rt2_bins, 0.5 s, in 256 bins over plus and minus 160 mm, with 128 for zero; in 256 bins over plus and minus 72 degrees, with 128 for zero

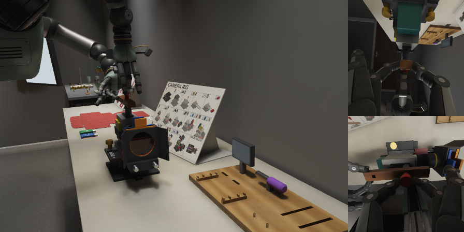R 391 -32 279, 0 0 -100, -16 -99 0, 22, tips 0 -21 145, 23 82 143, 0 19 146, -23 86 142. L 410 76 237, -16 -87 -46, 98 -18 0, 19, tips 0 19 144, 23 -89 140, 0 -17 146, -23 -78 145. Base. Camera -4 -1038 406, 48 85 -21, 86 -50 -5

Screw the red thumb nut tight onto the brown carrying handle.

0 129 128 127 128 128 21 240 128 128 128 128 126 129 128 128 128 128 124 130 128 128 128 128 128 128 247 128 128 128 128 128 128 128 128 128 128 128 128 128 128 128
